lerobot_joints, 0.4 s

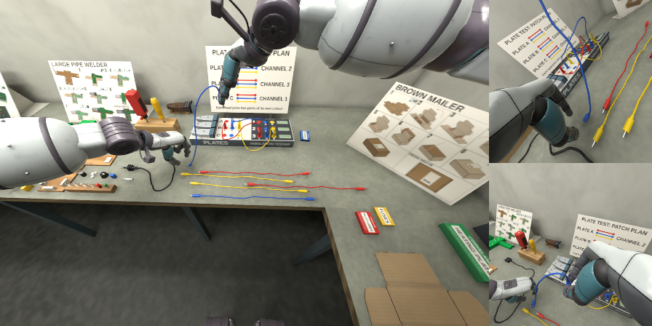R joints 127 36 -86 114 72 -64 86, 685 87 1101, -13 42 -90, 99 14 -8, 0, tips 22 43 153, 25 69 155, 9 56 78. L joints 111 73 -102 120 55 -36 31, 661 285 835, 9 -1 -100, -85 51 -9, 15, tips 21 -33 153, 23 -82 155, 9 -54 93. Torso joints 408. Base. Camera 222 3 1354, 63 3 -78, 4 -100 0
{"right_j1.pos": 126.5, "right_j2.pos": 36.1, "right_j3.pos": -86.5, "right_j4.pos": 114.4, "right_j5.pos": 72.0, "right_j6.pos": -63.9, "right_j7.pos": 85.6, "right_grip.pos": 0, "right_thumb_x.pos": 22.2, "right_thumb_y.pos": 42.8, "right_thumb_z.pos": 152.9, "right_index_x.pos": 24.7, "right_index_y.pos": 68.9, "right_index_z.pos": 155.0, "right_middle_x.pos": 8.7, "right_middle_y.pos": 55.6, "right_middle_z.pos": 78.3, "left_j1.pos": 111.0, "left_j2.pos": 73.2, "left_j3.pos": -101.9, "left_j4.pos": 119.8, "left_j5.pos": 54.5, "left_j6.pos": -36.1, "left_j7.pos": 31.1, "left_grip.pos": 13, "left_thumb_x.pos": 21.5, "left_thumb_y.pos": -32.9, "left_thumb_z.pos": 153.3, "left_index_x.pos": 23.1, "left_index_y.pos": -82.4, "left_index_z.pos": 154.8, "left_middle_x.pos": 8.5, "left_middle_y.pos": -54.2, "left_middle_z.pos": 93.0, "t1.pos": 408.1, "forward.pos": 0.0, "left.pos": 0.0, "turn_left.pos": 0.0}

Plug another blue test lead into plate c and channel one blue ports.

{"right_j1.pos": 126.5, "right_j2.pos": 36.1, "right_j3.pos": -86.5, "right_j4.pos": 114.4, "right_j5.pos": 72.1, "right_j6.pos": -63.9, "right_j7.pos": 85.6, "right_grip.pos": 0, "right_thumb_x.pos": 25.2, "right_thumb_y.pos": 59.7, "right_thumb_z.pos": 147.2, "right_index_x.pos": 27.8, "right_index_y.pos": 52.5, "right_index_z.pos": 149.0, "right_middle_x.pos": 8.7, "right_middle_y.pos": 55.6, "right_middle_z.pos": 78.2, "left_j1.pos": 112.2, "left_j2.pos": 73.6, "left_j3.pos": -106.1, "left_j4.pos": 118.8, "left_j5.pos": 62.9, "left_j6.pos": -25.1, "left_j7.pos": 13.1, "left_grip.pos": 12, "left_thumb_x.pos": 21.6, "left_thumb_y.pos": -33.1, "left_thumb_z.pos": 153.3, "left_index_x.pos": 23.3, "left_index_y.pos": -82.5, "left_index_z.pos": 154.8, "left_middle_x.pos": 7.7, "left_middle_y.pos": -54.2, "left_middle_z.pos": 93.1, "t1.pos": 407.9, "forward.pos": 0.0, "left.pos": 0.0, "turn_left.pos": 0.0}
